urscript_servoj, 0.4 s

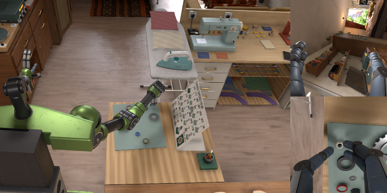R joints 32 51 47 31 -72 127, 707 -552 792, 0 0 -100, -95 -30 0, 19, tips 0 -19 146, 12 18 147, -12 17 147. L joints 0 18 138 0 -88 0, 643 220 1176, 95 0 32, 32 0 -95, 126, tips 0 75 145, 12 -74 147, -12 -74 147. Torso joints 476. Base. Camera -622 -440 2203, 70 -3 -71, 3 -100 7
servoj([0.5640, 0.8871, 0.8124, 0.5448, -1.2501, 2.2214]) # right
rq_move(217) # right
set_thumb([0.000, -0.019, 0.146]) # right
set_index([0.012, 0.018, 0.147]) # right
set_middle([-0.012, 0.017, 0.147]) # right
servoj([0.0016, 0.3170, 2.4123, 0.0024, -1.5275, -0.0005]) # left
rq_move(0) # left
set_thumb([0.000, 0.075, 0.145]) # left
set_index([0.012, -0.074, 0.147]) # left
set_middle([-0.012, -0.074, 0.147]) # left
set_torso([0.476])
set_base([0.000, 0.000, 0.0000])

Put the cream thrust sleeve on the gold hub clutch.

servoj([0.5645, 0.8891, 0.7881, 0.5490, -1.2305, 2.2091]) # right
rq_move(216) # right
set_base([0.000, 0.000, 0.0004])
